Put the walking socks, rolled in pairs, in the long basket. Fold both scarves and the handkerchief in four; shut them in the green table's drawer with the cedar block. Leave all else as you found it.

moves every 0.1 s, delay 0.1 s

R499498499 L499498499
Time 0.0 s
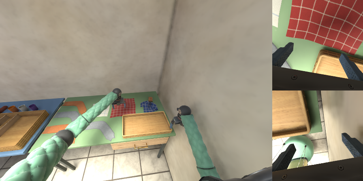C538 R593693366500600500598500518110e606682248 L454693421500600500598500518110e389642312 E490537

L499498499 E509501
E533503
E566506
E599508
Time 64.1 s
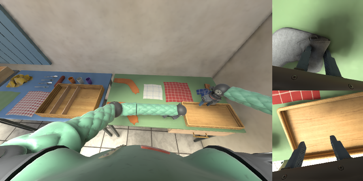C552 R647680349500600500600500500058e692571243 L575715343482594528553533422031e459651324 E500552

L498499501506500504500
L498498501507500504495
L497499502505500503500
L497498501503500502495
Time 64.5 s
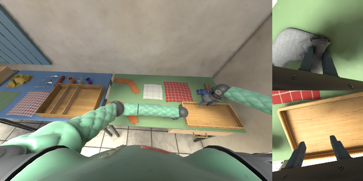C552 R647680348500600500600500500058e692571243 L574715344477591536550543425021e461650325 E500552

L497498501
L499499500501500500495
hold
L499499499500500500497
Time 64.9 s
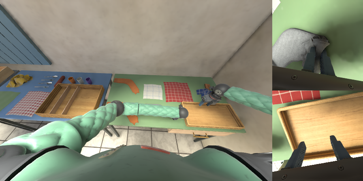C552 R647680348500600500600500500058e692571243 L574715345476590537550544426012e462650325 E500552

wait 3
L499500499
hold
hold
L499499499
L499499499500500500496
hold
L499500499
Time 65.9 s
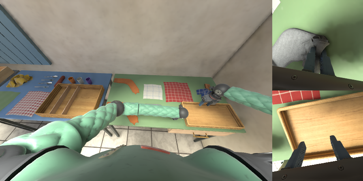C552 R647680348500600500600500500058e692571243 L574715345475590537550544425012e462650325 E500552

hold
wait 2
L499499499500500499497
hold
L499500499
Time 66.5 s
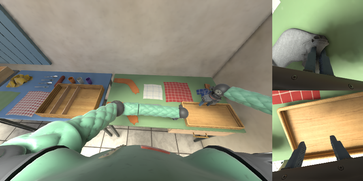C552 R647680348500600500600500500058e692571243 L574715345476590537550544426009e461650325 E500552

hold
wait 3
L499498499498500499500
L499496500496500497500
L499493500493500496500
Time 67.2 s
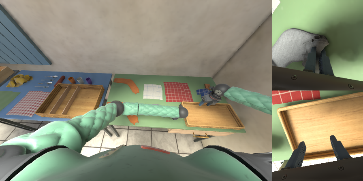C552 R647680348500600500600500500058e692571243 L574714345477591535551542424009e460650325 E500552

L498491500491500494497
L498490500490500493500
L498489501490500493500
L498490501490500493500
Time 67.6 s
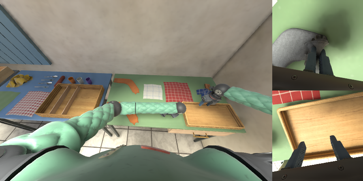C552 R647680348500600500600500500058e692571243 L573711345486597521554526420008e455651325 E500552

L498492501489499493500
L498493501489498492500
L497493502490498492500
L496493503490498492500
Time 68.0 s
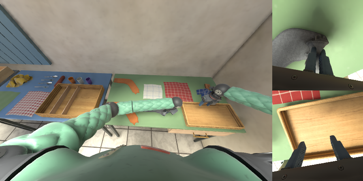C552 R647680348500600500600500500058e692571243 L573708346495600507557509418008e451653323 E500552

L497493503489498492500
L496494503489498492500
L496495503490498492500
L496496503491498493500
